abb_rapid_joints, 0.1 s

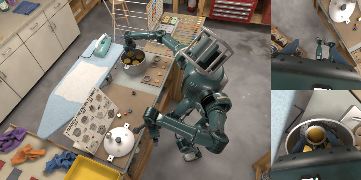R joints 72 77 -80 49 -88 81 -128, 384 -688 129, 0 -1 -100, -99 -16 0, 70. L joints 139 49 -117 91 -59 102 -142, 439 290 422, 0 -1 -100, 0 -100 1, 110. Torso joints 388. Base. Camera 527 724 1409, -5 -61 -79, -97 23 -11
T_ROB_R: MoveAbsJ [71.7,77.4,-79.9,49.1,-88.1,81.2,-127.8], vmax, fine, tool0;
T_ROB_R: g_MoveTo 70.1;
T_ROB_L: MoveAbsJ [138.6,49.4,-116.5,91.0,-59.5,102.0,-142.4], vmax, fine, tool0;
T_ROB_L: g_MoveTo 110.0;
Set_torso [388.0];
Set_base [0.0,0.0,0.0];

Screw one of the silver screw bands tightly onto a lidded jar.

T_ROB_R: MoveAbsJ [70.5,76.7,-79.3,48.1,-87.8,80.8,-100.2], vmax, fine, tool0;
T_ROB_R: g_MoveTo 61.5;
T_ROB_L: MoveAbsJ [138.5,49.0,-116.4,90.7,-59.4,102.1,-142.4], vmax, fine, tool0;
